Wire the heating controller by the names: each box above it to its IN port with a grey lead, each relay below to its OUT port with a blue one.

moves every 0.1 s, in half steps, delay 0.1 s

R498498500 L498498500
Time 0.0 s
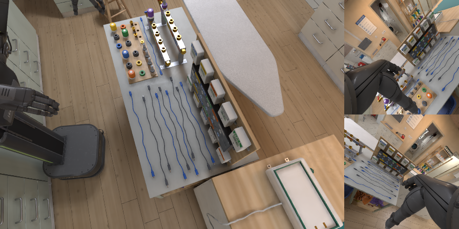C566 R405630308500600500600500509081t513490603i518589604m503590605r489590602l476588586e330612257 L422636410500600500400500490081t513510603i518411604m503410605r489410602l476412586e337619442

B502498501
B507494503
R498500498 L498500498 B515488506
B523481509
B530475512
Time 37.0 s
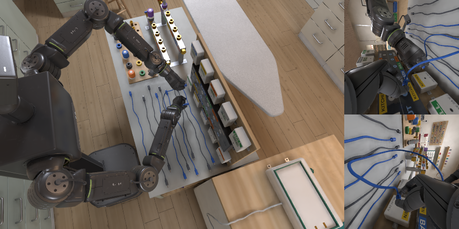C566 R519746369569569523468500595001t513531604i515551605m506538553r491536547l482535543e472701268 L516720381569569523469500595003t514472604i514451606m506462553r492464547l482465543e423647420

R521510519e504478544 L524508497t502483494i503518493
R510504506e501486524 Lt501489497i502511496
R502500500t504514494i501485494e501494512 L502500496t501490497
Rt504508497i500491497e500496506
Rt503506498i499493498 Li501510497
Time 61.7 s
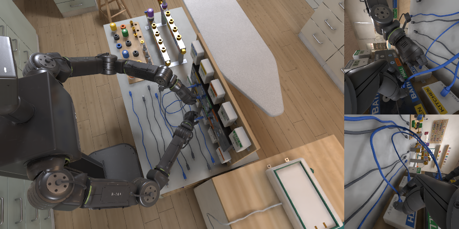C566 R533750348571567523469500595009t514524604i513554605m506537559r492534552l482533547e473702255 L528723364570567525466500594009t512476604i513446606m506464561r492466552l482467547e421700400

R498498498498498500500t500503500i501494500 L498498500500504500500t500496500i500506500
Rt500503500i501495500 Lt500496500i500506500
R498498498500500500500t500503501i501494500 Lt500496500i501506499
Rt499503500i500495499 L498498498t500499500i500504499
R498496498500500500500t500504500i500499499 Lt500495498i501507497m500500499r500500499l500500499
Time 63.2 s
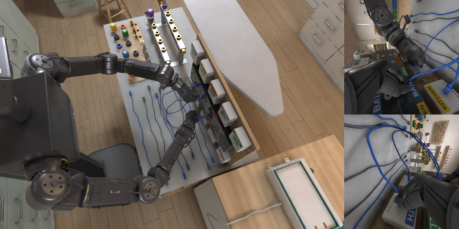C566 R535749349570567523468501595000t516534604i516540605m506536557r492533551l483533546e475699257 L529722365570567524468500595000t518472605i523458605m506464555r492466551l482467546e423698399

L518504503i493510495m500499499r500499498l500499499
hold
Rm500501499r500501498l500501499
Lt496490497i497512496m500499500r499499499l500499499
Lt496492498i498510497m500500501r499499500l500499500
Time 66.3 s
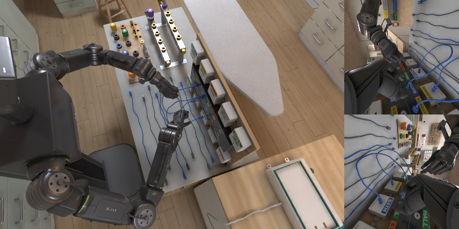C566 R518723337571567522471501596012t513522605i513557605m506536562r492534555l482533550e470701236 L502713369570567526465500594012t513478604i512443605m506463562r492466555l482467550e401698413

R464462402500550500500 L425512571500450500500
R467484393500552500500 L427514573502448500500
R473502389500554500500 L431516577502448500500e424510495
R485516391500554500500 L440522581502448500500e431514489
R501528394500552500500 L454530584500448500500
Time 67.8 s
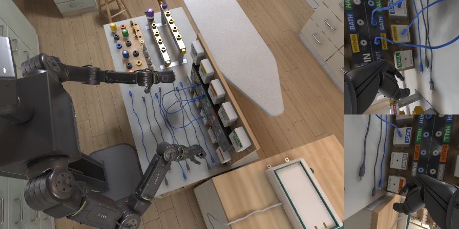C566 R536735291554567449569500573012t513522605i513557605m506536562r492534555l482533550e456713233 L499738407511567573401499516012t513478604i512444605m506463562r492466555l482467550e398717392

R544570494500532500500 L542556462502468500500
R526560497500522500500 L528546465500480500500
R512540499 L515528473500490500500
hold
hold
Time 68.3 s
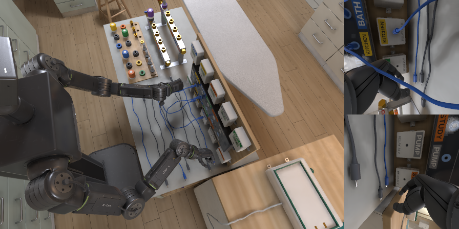C566 R545748289541567438583500556012t513522605i513557605m506536562r492534555l482533550e458715246 L507749401495567574400499494012t513478604i512444605m506463562r492466555l482467550e412718377

R498502500
hold
hold
hold
R500508500500510500500 L502510500500490498500t500498500i500502500
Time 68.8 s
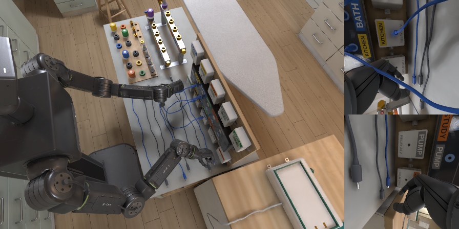C566 R545749289541567438583500556012t513522605i513557605m506536562r492534555l482533550e458715247 L508749400495567574400499494012t513478604i512444605m506463562r492466555l482467550e412718377

R502520502500520498500 L504520500500480498500t500496499i500503499
R506530502500530498500 L508530502500472498500t500498500i500501500
R506534504500532500500 L508532502500470500500t500497499i500503499
R504532504498532500500 L506530500500470500500t500492498i501507498m500500498r500500498l500499499
R502530502498528500500 L504530498500474498500t500501501i500500501m499500500r500500501l500500501
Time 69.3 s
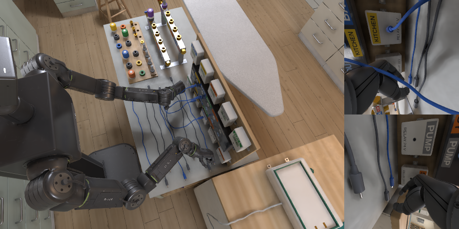C566 R546753289533567433590500544012t513522605i513557605m506536562r492534555l482533550e459714254 L509753401486567573402500481009t513475604i513445605m506463562r492466555l482467550e417717372

R500532502500522500500 L502530500502480498500t500499500i500501500r499500500l500500501
R500534500500514500500 L500532500t500505501i499496501r500500501l500500501
R500532500 L500530500500494500500m500500501
R498526500 L500526498
R498516500 L500516500i500499501
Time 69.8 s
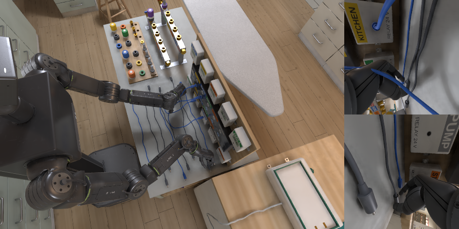C566 R547761289522567429595500530012t513522605i513557605m506536562r492534555l482533550e461713263 L509761401476567571405500468008t513476604i513446605m505463562r492466555l482467550e423715368

L498508498
hold
Lt502500501
Lt503500501
L498502502
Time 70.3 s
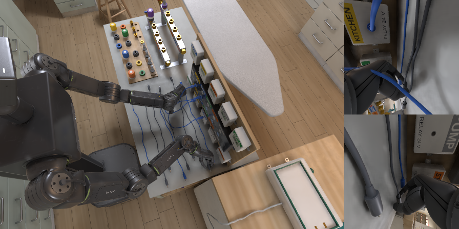C566 R547762289523567429595500530012t512522605i513557605m506536562r492534555l482533550e461712264 L509762400476567570405500468009t511476604i513445606m505463563r492466555l482467550e424714367

Lt504500501
Li500500499
L498498502t505500500
L498496502
Ri500499500 L502496504
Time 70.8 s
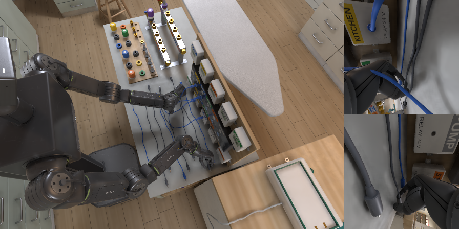C566 R547762289523567429595500530012t512522605i513557605m506536562r492534555l482533550e461712264 L510762400476567570405500468009t511476605i513446605m505463563r492466555l482467550e425714367

L506498504t505500500i500500501
Rt501501500 L506502502
L502506502t504498500
hold
Rt502501500 Lt505496500
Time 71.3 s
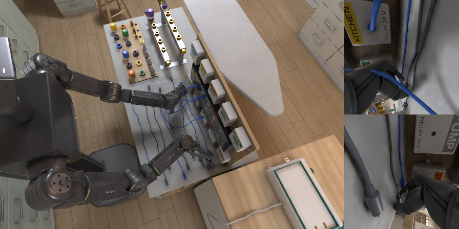C566 R547762289523567429595500530012t512522605i512557606m506536562r492534555l482533550e461712264 L511762401476567570405500468012t512479605i513445606m505463563r492466555l482467550e426713367

Lt505495499
hold
Lt506494499
hold
Rt502500499 L498500502t506493499
L500494502t507493499
L500492502t507493499
Rt502500500i501499499 L500494502t506493499
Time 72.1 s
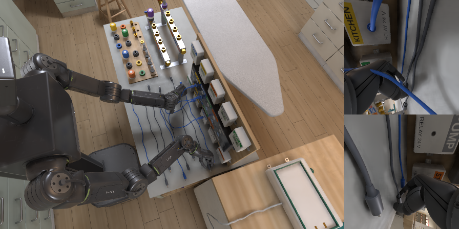C566 R546762289522567429595500530011t512522604i512557605m506536562r492534555l482533550e461712264 L510762401476567570405500468011t512477605i513445606m505463563r492466555l482467550e426713367

hold
Rt502500501 L500500500
Rt501503500i501496500 L500502500t502498499
Rt501508498i501491498m500500498r500500498l500500498 L500506500
R498502498t501514496i501486496m500500497l501500498 L500508500t502499499
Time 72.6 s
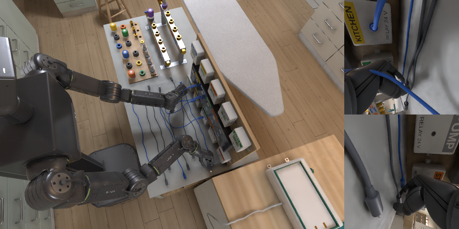C566 R547762289522567429595500530011t513522604i513556605m506536562r492534555l482533550e461713264 L511761401476567570405500468007t515473604i513445606m505463563r492466555l482467550e426713367

Rt501510497i501490497r500500497 Lt502499500
Rt500502500i500498500m500500497l501501498 L498506502
Rt500494502i499504502m500500497r500500498l500500498 Lt503500500
Rm500500499r500501499l500501499
Rm500500501r500501500
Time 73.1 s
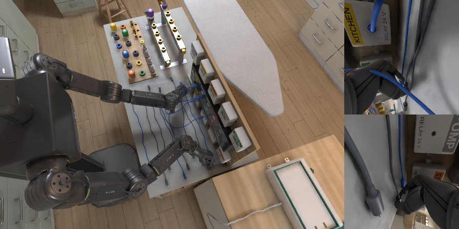C566 R546762289523567429595500530004t513527603i513550604m506536558r492534552l482533547e461713264 L511762400476567570405500468007t512474604i513445606m505463563r492466555l482467550e426713367

Rt500503500i500498500m499500503r500500502l500500501 Lt502499501i500504500
R500502500498500498500t502513497i502490497m500500501r500500501 L498504502502500500500t501498501i500506500
Rt502520493i503483493m500501498r500501498l500500499 L498504502504500500500t501497501i501507500
Rt502519493i503482492m500500497r500500498 L498502504502500500500t501496500i501507499
R498500500502500500500i503481492r500500498 L496502504t502498500i501503499
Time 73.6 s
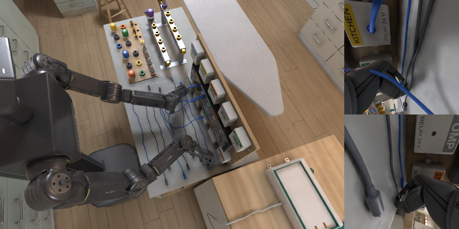C566 R547762289523566429595500530002t513529604i513549605m506537558r492534552l482533547e461712264 L511762400476566571405500468005t511474605i513450606m505463563r492466555l482467550e427713367

R498500500500500502500t502516494i503482492m500500497r500500498l501501498 Lt503490497i502511496m500500499r500500499l500500499
Lt503482494i503518493m500500497r500500498l500500498
Rt503517493m500500498r500500498 Lt504478491i504523490r500500497l501500498
R494510498502500502500i495487494m500501498r500501498l500500498 L500502504498500500500m500500497l501500498
R492498496t507516494i494491496 L498494502m500500497r500500498l501500498
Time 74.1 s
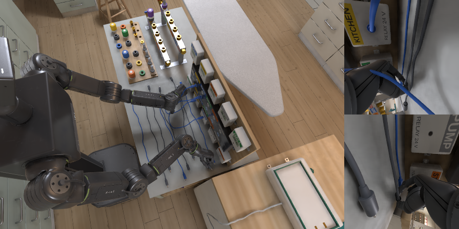C566 R547761289523566429595499530000t508530603i522544603m506537554r492535549l482535545e461712264 L511762400476566571405501468002t511472604i515452606m505463561r492466554l482467549e427713367

R488482495 L494480500r500500498
R478460491500494500500i499487494r499501499l500501499 L484464497500508500500m500500497r500500498l500500498
R457444488500484500500t508509498i501488495 L472452491500516500500t503485495i503516494r500500498l500500498
R425444481500472500500t505507499i500490496e438538419 L451450482500526500500t503490497i502511496m500500497r500500498
R399450474500462500500t504509498i499488495e404548412 L433452475500536500500t503488497i502513495r500500498l500500498
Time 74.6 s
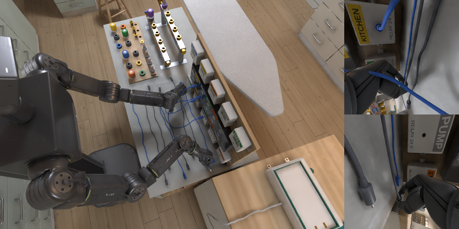C566 R544757289525567430594500533000t507530603i517548605m505538553r491536547l482535543e458715258 L510758400479567571404500471001t511472604i514453606m505463556r492467551l482467546e422716369

R380464467498456500500t503513496i501486494e374550411 L416460468500544500500t503486496i501515494m500500498r500499498
R370474464498452500500t502516494i502484493e371536398 L406470464500548500500t503483494i502517493m500499498l500499499e370528558
R362478464498452500500t502518493i502483492 L400480462500550500500t503480493i503518492l500499499
R361476470498450500500 L398488462500550500500t503479492i503520491r499499499
R365462486500450500500t504518494i502482492 L398492460500550500500t503478491i503521489l500499499
